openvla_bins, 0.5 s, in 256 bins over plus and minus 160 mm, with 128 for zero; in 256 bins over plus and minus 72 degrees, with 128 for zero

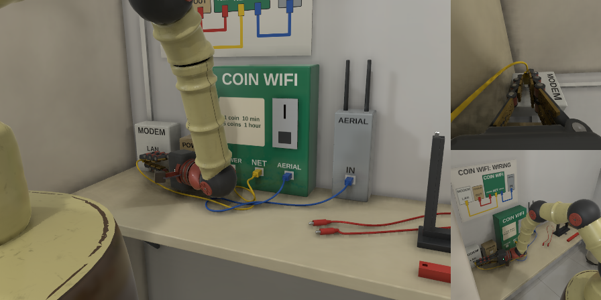R -203 30 1089, -68 -13 72, -5 -98 -22, 12. Camera 350, -3 -97 -25

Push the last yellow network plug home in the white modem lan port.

129 126 133 128 128 128 0
